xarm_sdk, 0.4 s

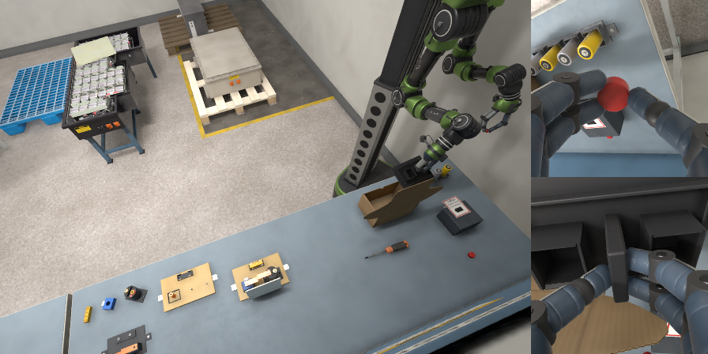R 254 -422 233, -8 -1 -100, 32 95 -4, 6, tips 0 -12 144, 12 11 146, -12 11 146. L 372 -44 257, 1 -37 -93, 82 53 -20, 15, tips 0 14 145, 12 -18 147, -12 -18 147. Base. Camera 304 -1338 1196, -45 37 -82, 72 69 -7
right.set_servo_cartesian([253.7, -421.5, 233.4, -178.0, -4.4, 161.1])
right.set_gripper_position(38)
right.move_thumb(0.0, -12.2, 143.9)
right.move_index(11.5, 10.6, 146.4)
right.move_middle(-11.5, 10.6, 146.3)
left.set_servo_cartesian([371.8, -43.8, 257.3, -167.7, 17.8, 126.8])
left.set_gripper_position(99)
left.move_thumb(0.0, 14.1, 145.3)
left.move_index(11.5, -17.9, 147.1)
left.move_middle(-11.5, -17.6, 146.6)
base.move(0.0, 0.0, 0.0)

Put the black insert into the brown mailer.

right.set_servo_cartesian([216.5, -526.6, 198.8, -180.3, 11.8, 154.6])
right.set_gripper_position(0)
right.move_thumb(0.0, 9.0, 132.9)
right.move_index(11.5, -9.5, 136.8)
right.move_middle(-11.5, -10.4, 136.4)
left.set_servo_cartesian([370.5, -44.1, 257.7, -167.8, 17.8, 126.8])
left.set_gripper_position(1)
left.move_thumb(0.0, 5.8, 142.3)
left.move_index(11.5, -9.7, 144.7)
left.move_middle(-11.5, -10.2, 144.3)
base.move(0.0, -0.1, 0.0)
